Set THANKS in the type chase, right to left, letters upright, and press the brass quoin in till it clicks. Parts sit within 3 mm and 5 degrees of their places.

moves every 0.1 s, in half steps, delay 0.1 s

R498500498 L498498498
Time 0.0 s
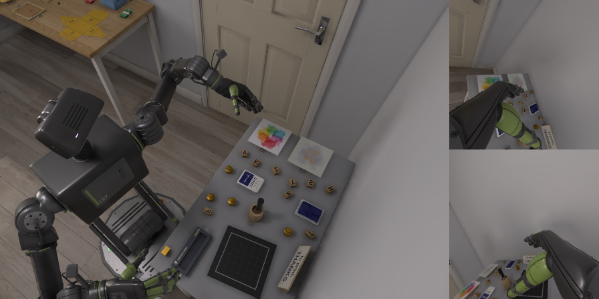C558 R451706293561532573579465450096t515488623i521606624m504606625r487607622l472604602e361765268 L517697414544532416428456446096t515512623i521394624m504394625r487393622l472396602e442720486

B498502498
B494509493
R500498500 B488518486
B482528480
B477536474
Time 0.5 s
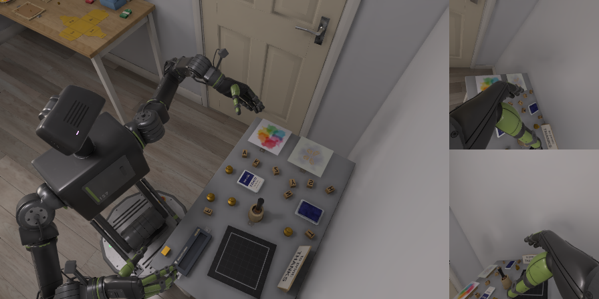C558 R449707296563531571577465447096t515488623i521606624m504606625r487607622l472604602e360765273 L518696414542532415427456448096t515512623i521394624m504394625r487393622l472396602e445720490

B473543468
B470548464
B468553461
B466556459
B465557458
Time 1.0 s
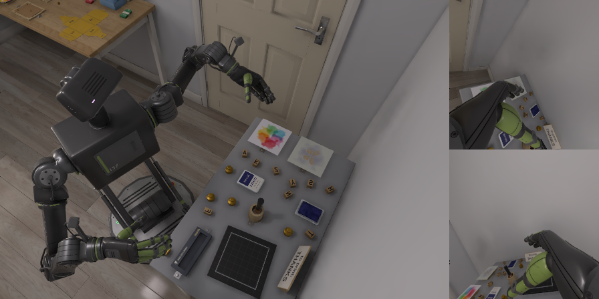C558 R445706318571531562570465438096t515488623i521606624m504606625r487607622l472604602e354765304 L529696427530532410421456458096t515512623i521394624m504394625r487393622l472396602e464720508

B465556458
B467554459
B468551462
B471546466
B475540470
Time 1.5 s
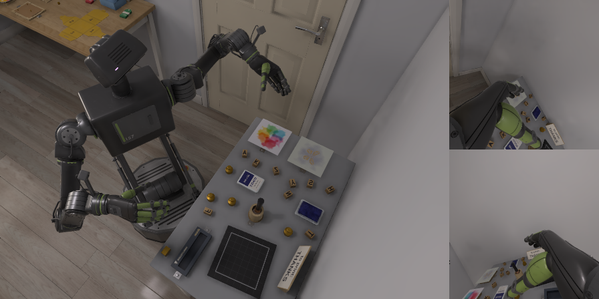C558 R444706344580532551560465428096t515488623i521606624m504606625r487607622l472604602e351765343 L543697438516531406415456470096t515512623i521394624m504394625r487393622l472396602e492720528

B479533475
B484525482
B490516488
B496507495
hold
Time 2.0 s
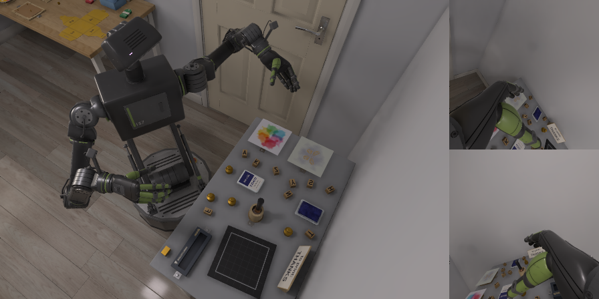C558 R445706356584532545554465424096t515488623i521606624m504606625r487607622l472604602e352765365 L551697442509531405413456477096t515512623i521394624m504394625r487393622l472396602e509720537

hold
hold
hold
hold
hold
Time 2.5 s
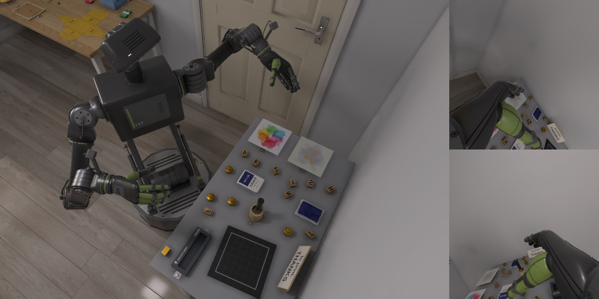C558 R444706355584532545554465424096t515488623i521606624m504606625r487607622l472604602e352765365 L551697442509532406413456477096t515512623i521394624m504394625r487393622l472396602e509720537

hold
hold
hold
Li498500500m500512501r500507501l500501500
Li496500500m500543488r500533498l502518507
Li495500500m502559464r502562474l505549500
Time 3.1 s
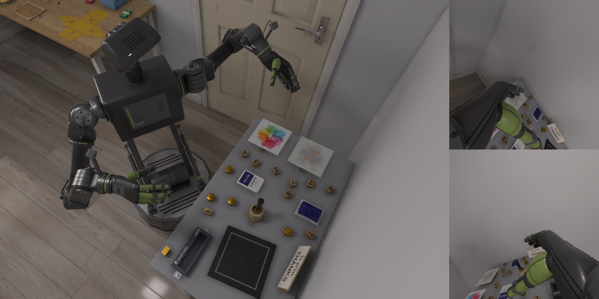C558 R445706355584532545554465424096t515488623i521606624m504606625r487607622l472604602e352765365 L551697442509531406413456477096t515512623i521394624m504396626r487394622l472396602e509720538

Lm502545454r502556453l507563475
Li498500500m502521464r503533451l505546453
Lr502508471l503518460
Lm500502493l500501479
Lm500501495l501500496
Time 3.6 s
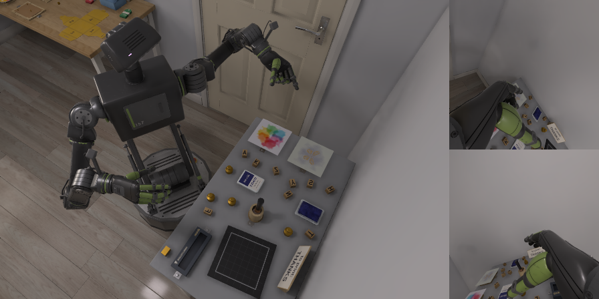C558 R445706355584532545554465424096t515488623i521606624m504606625r487607622l472604602e352765365 L551697442509531406413456477071t515512623i516395624m506456579r490460572l478462567e509720538

R497494497 L500502492t500490501i499510501r500499496l501499496
R491484496500498502500 L503510476t500488501i499511501
R479476491497496505500 L507520457504504501500t500487501i500508501l500499498
R461474483491492512500 L510530435508510500500t500495500i500506500
R442478475488488518500 L513538419510516500500t500495501i500507501r500500499
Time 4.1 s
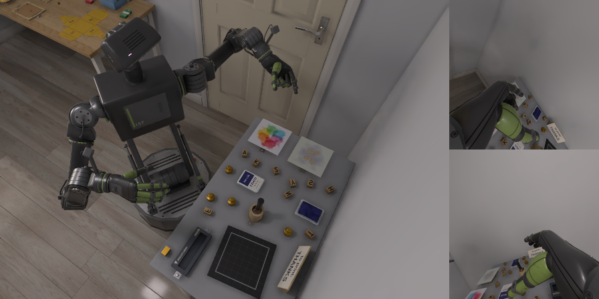C558 R443704355582534546556465425096t515488623i521606624m504606625r487607622l472604602e351762363 L552699437508532406413456477055t515501624i515405625m506457574r490460567l479461559e511719536

R427484470486486526500 L515540411515522499500t501481500i501522500m500500498r500500497l500500498
R420490471487484530500e462440478 L515542409517524497500t500499500i500501500m500500501r500500499l501500500
R420492471487484532500e468440479 L516542407517524496500i500495499m500500501l500500501
R424494472489486532500e469438481 L516542407517526496500r500500501l500500501
R424494474491488535500e473436484 L516544407518526494500
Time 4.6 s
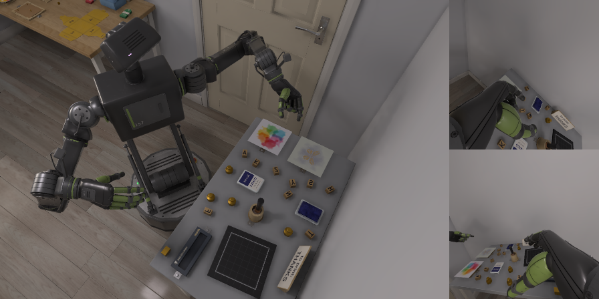C558 R423701348565557550573472437096t515488623i521606624m504606625r487607622l472604602e341747357 L555711414490545411409460489043t516493625i515413626m506457574r490460565l479461559e526713523

R426496474492490535500 L514542407517526489500i500499500
R428500474494492536500 L513542409517526487500
R435506478497492532500e467446499 L515542409515526487500
R448512483499494524500e459456508 L514542407513526486500
R464516488499498516500e463472512 L513542409512526484500
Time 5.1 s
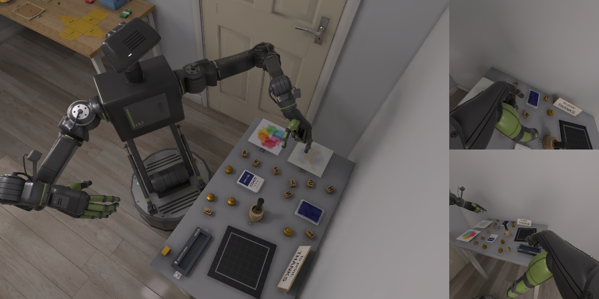C558 R403701341539577551584494446096t515488623i521606624m504606625r487607622l472604602e334731354 L559724389474560424406468508050t515498624i515409625m506457574r490460566l479461560e539712501

R481516494e473490513 L513542409512526482500
R492512498500500502500e484498509 L513542409510528482500
R496508501e493502505 L513542409509528479500
R498504502e495502503 L513542411505528478500
L513542411503528478500
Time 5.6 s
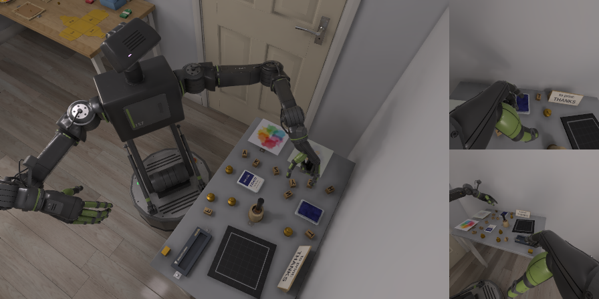C558 R398705339532580551585500447096t515488623i521606624m504606625r487607622l472604602e327727357 L562738364466572440406481530050t515498624i515409625m506457574r490460566l479461560e545715476

L513542413503528478500
L512544417500526480500e489514416
L512544427497520483500e487512428
L510542445497512487500
L506536464497506493500
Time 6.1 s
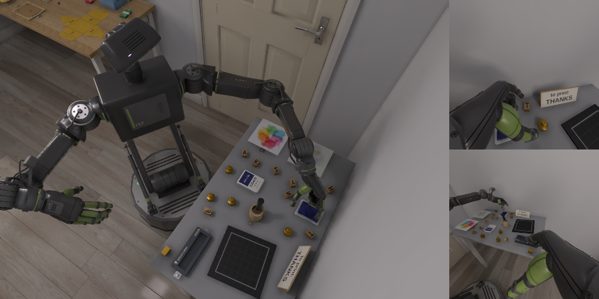C558 R398706339532580551585500447096t515488623i521606624m504606625r487607622l472604602e327727357 L565751341466579450415497553050t515498624i515409625m506457574r490460566l479461560e542720454

L504528482498502498500
L503518495
L502510500
hold
hold
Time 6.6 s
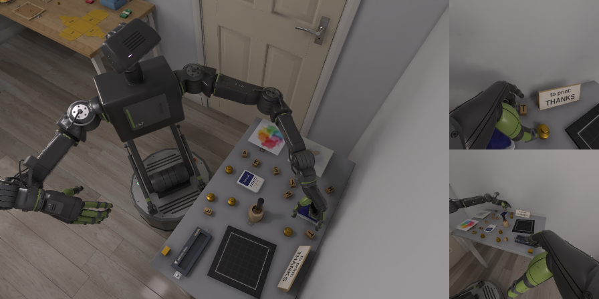C558 R398706339532580551585500447096t515488623i521606624m504606625r487607622l472604602e327728357 L566759336467580450417500555050t515498624i515409625m506457574r490460566l479461560e541723448

hold
hold
L500498502
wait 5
R497496503 L497496503
L497494503
hold
hold
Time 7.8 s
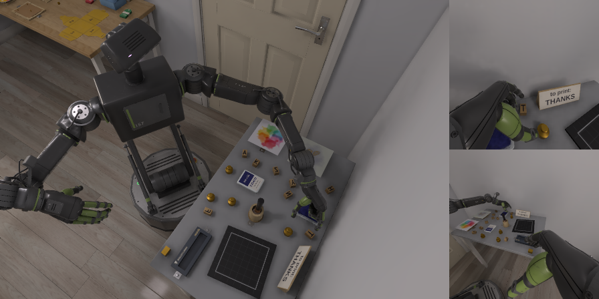C558 R397706339532580551585500447096t515488623i521606624m504606625r487607622l472604602e327727357 L566759336467580450417500555050t515498624i515409625m506457574r490460566l479461560e541723448

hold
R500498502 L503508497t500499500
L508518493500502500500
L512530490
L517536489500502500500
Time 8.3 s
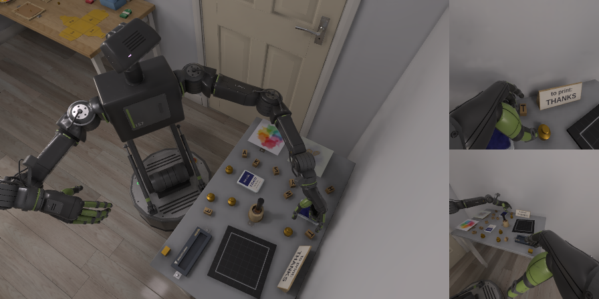C558 R397706339532580551585500447096t515488623i521606624m504606625r487607622l472604602e327727357 L567762335466580450417500556049t515497624i515409625m506457574r490460566l479461560e540724447

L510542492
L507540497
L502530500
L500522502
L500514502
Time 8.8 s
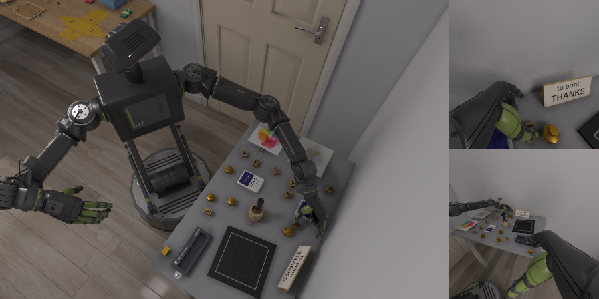C558 R397706339532580551585500447096t515488623i521606624m504606625r487607622l472604602e327727357 L569771333466580450417499556050t517498624i515409625m506457574r490460566l479461560e538728443

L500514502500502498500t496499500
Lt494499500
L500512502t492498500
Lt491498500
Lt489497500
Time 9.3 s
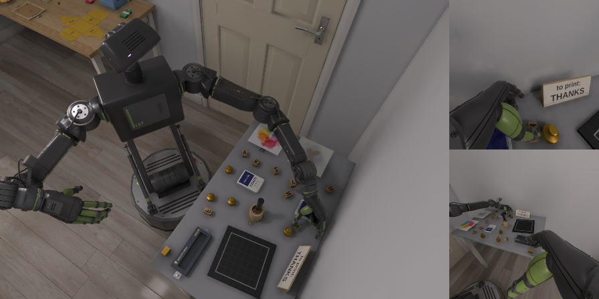C558 R397706339532580551585500447096t515488623i521606624m504606625r487607622l472604602e327727357 L569772333465579450418499557050t521499624i515409625m506457574r490460566l479461560e537729442

L501510504t490496500i500503500
L499496504t493490500i500507500
L500476502503504497500t495480500i501520500m500500498r500500499l500500499
L498456500505510495500t500457492i504541492m500500497r500500497l500500497
L494438501506516493500t506441476i508557475l501500497
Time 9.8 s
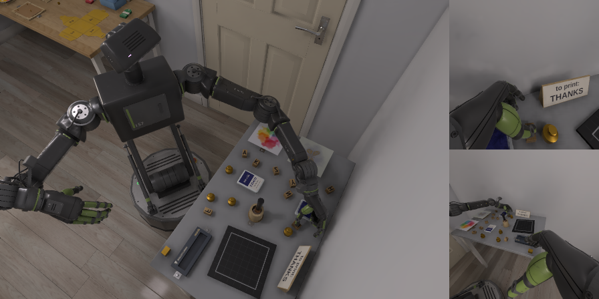C558 R398706339532580551585500447096t515488623i521606624m504606625r487607622l472604602e327728357 L569769333465581452419499559031t515485625i516422625m506457574r490460565l479461559e538728442

L489438506508518491500t500508500i499490500m500500501r500500502l500500501
L487446512508518491500i496471507r500500502l500500502
L483458513508516493500i497471507
L480470516505514495500m500500501r500500501
L475480521506514493500
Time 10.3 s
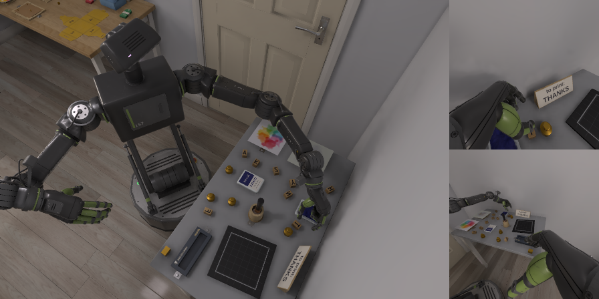C558 R397706339532580551585500447096t515488623i521606624m504606625r487607622l472604602e327727357 L566756335464586464429500570030t515484624i515421626m506457574r490460565l479461559e538721441

L470490526506514493500
L468498526506514493500
L470508526505512495500
L479512520505508497500
L490516510502504498500
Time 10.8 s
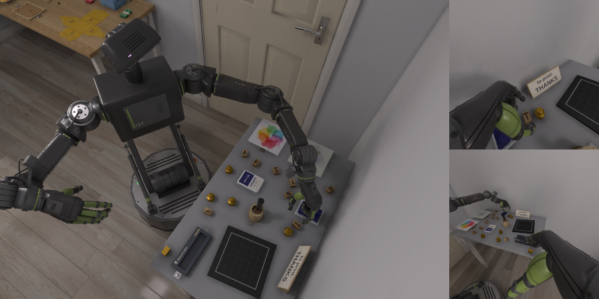C558 R397706339532580551585500447096t515488623i521606624m504606625r487607622l472604602e327727357 L558756342465590472438500578033t515487624i515420626m506457574r490460566l479461559e541720448

L495512503
L498506502
hold
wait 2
L500498502
hold
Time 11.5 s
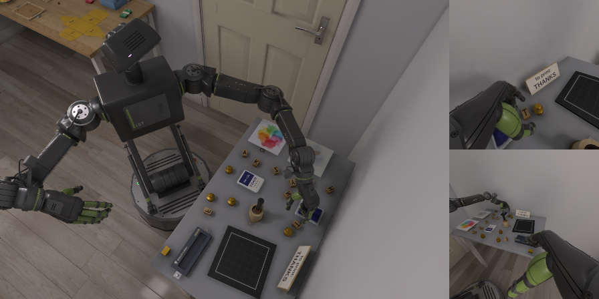C558 R397706339532580551585500447096t515488623i521606624m504606625r487607622l472604602e327727357 L558759342465590473439500579033t515487624i515420626m506457574r490460566l479461559e541721449

hold
L505508497500496500500t500497500i500503499
L511518494500494500500t500492500i500507499
L514530491500490500500t502473495i503526495m500500498r500499498l500500498
L517538489500490498500t500491499i501509499m501500500r499500500l501500500
L512542490500492498500t502473492i503526492m500500498r500500498l500500499
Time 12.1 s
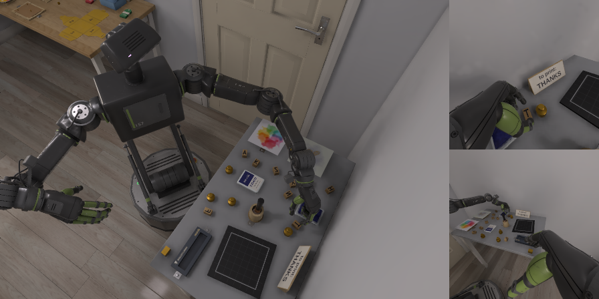C558 R397706339532580551585500447096t515488623i521606624m504606625r487607622l472604602e327727357 L560764340467590471434500576010t516471623i517435623m506457573r490460565l478461558e541723448

L509540496t499513503i498487503m500500501r500500501l500500501
L504532499t499514503i498486503r500500501l500500501
L500522502
L500512502500498500500
L500506502
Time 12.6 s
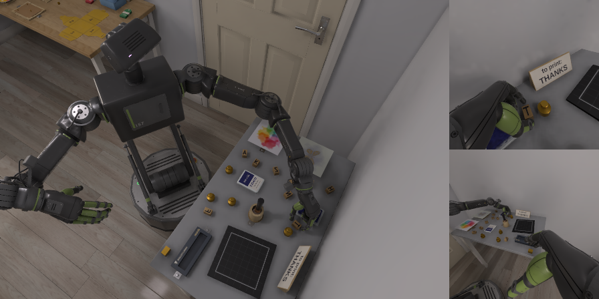C558 R397706339532580551585500447096t515488623i521606624m504606625r487607622l472604602e327727357 L562773339468590471432500574024t515480625i515426626m506457574r490460566l479461559e539726445

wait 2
L500498502
hold
Lt500493500i500506500
hold
Li500506500
Lt500494500i500506500
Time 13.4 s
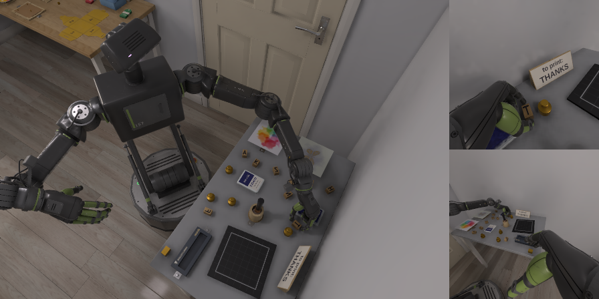C558 R397706339532580551585500447096t515488623i521606624m504606625r487607622l472604602e327727357 L562774339468590471432500573019t515477625i515429626m506457574r490460566l479461559e539727445

Lt500495500i500506500
Lt500499500i500502500
Lt500495498i500506498r500500499
Lt500491497i501510497m500500497r500500497l500500498
Lt501487496i502513496l501500497
Lm500500497r500500497
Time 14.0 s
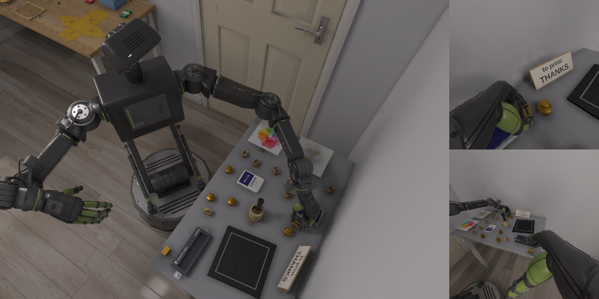C558 R397706339532580551585500447096t515488623i521606624m504606625r487607622l472604602e327727357 L562774339468590471432500573014t515474624i515433625m506457572r490460564l478461558e539727445

Lm500500497r500500497l501499497
Lm500500497r500500497
Lm500500497r500500497l500500498
L500494502m500500497r500500497l500500498
L498478502
